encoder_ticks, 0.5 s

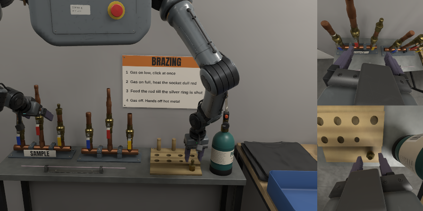R joints -48 15 20 94 -26 -32 28, 119 -444 832, 25 -5 -97, -19 -98 0, 48. L joints -29 29 -13 115 -17 -24 18, 375 171 1006, 67 -42 -62, -53 -85 0, 94. Torso joints 672. Base. Camera -934 153 1472, 88 -36 -32, -37 -93 3
1507,2216,2281,3122,1751,1687,2368,48,1721,2374,1902,3358,1856,1776,2248,94,672,0,0,2048

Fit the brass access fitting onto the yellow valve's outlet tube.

1564,2220,2251,3024,1786,1721,2331,48,1721,2373,1902,3358,1856,1776,2247,94,672,0,0,2048
